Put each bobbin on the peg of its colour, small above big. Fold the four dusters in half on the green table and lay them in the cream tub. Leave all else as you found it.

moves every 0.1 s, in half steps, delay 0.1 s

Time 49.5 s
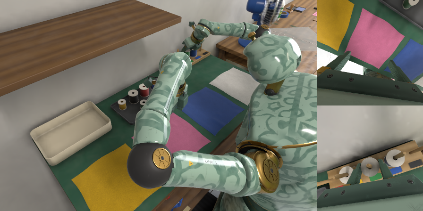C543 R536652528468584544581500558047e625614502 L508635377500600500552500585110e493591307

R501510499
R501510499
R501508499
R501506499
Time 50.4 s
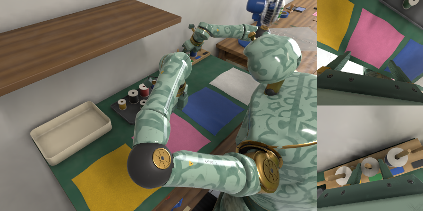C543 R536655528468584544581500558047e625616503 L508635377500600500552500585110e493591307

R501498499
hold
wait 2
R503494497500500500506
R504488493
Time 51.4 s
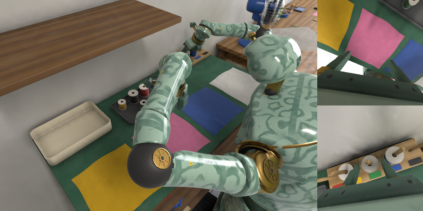C543 R538651526468584544581500558061e626614502 L508635377501600500552500585110e493591307

R505452459500496500500
R487460449500490500500
R466478441500484500500
R451492436500480500500
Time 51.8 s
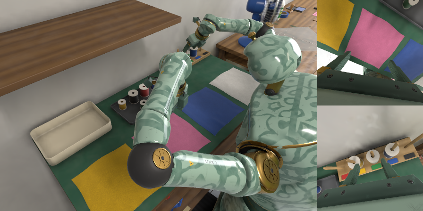C543 R538642517466584543579500561061e627610501 L508635377500600500552500585110e493591307

R444500435500478500500
R444500435500478500500
R442500433500478500500
R444502435499478501500
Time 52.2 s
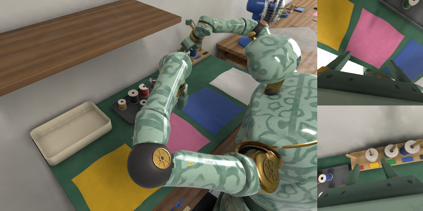C543 R527641504461584538569500572061e617608501 L508635377500600500552500585110e493591307

R444500435499478501500
R444500435500478500500
R442500433500478500500
R444500435500480500500
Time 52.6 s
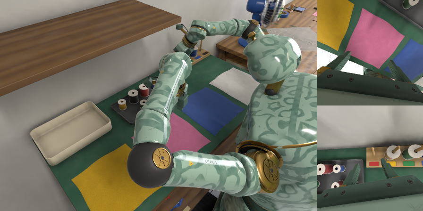C543 R515641491455584531557500582061e606607498 L508635377500600500552500585110e493591307

R444500435499480501500
R445500433499478501500
R445500433500478500500
R444500435501478501500
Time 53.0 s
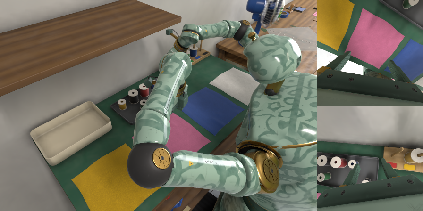C543 R503642477451584524545500589061e594606494 L508635377500600500552500585110e493591307

R444500435501478501500
R447500435499478501500
R447498435499478501500
R445500433500478500500
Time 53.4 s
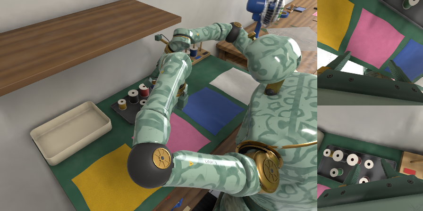C543 R492642464448584517530500595061e583606488 L508635377500600500552500585110e493591307

R445500433501478501500
R447500435500478503500
R449500438499476501500
R452504441500476500500
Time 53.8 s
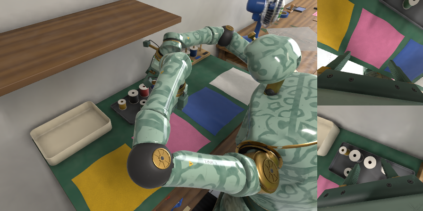C543 R480642450446584508515500599061e572606480 L508635377500600500552500585110e493591307

R455518449501482501500
R462534459
R470550476499498501500
R478558491
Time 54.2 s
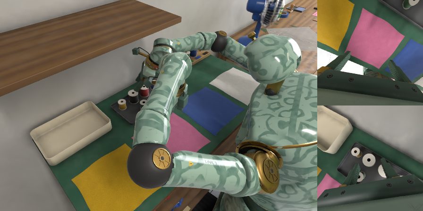C543 R470646440446584502502499600061e564609471 L508635377500600500552500585110e493591307

R484554501
R486540500
R489524500
R494516500
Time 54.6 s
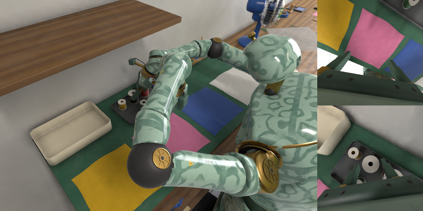C543 R466657439445584501502500600061e560616469 L508635377500600500552500585110e493591307

hold
R500500500
hold
hold
R499498501500500500496
